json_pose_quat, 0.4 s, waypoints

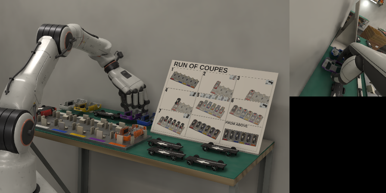R 683 385 29, 19 9 -98, 44 -90 0, 36, tips 21 27 176, 21 107 178, 9 62 105, -14 57 93, -30 55 84. Base. Camera -260 -1224 497, 51 83 -21, 86 -51 5
{"arm": {"position": [0.683, 0.385, 0.029], "rotation": [0.022, -0.969, -0.223, -0.102], "gripper": 0.036, "thumb": [0.021, 0.027, 0.176], "index": [0.021, 0.107, 0.178], "middle": [0.009, 0.062, 0.105], "ring": [-0.014, 0.057, 0.093], "little": [-0.030, 0.055, 0.084]}, "base": [0.000, 0.000, 0.000]}

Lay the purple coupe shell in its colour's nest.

{"arm": {"position": [0.683, 0.384, 0.030], "gripper": 0.015, "thumb": [0.023, 0.046, 0.174], "index": [0.023, 0.089, 0.175], "middle": [0.009, 0.061, 0.100], "ring": [-0.014, 0.057, 0.089], "little": [-0.029, 0.056, 0.080]}}
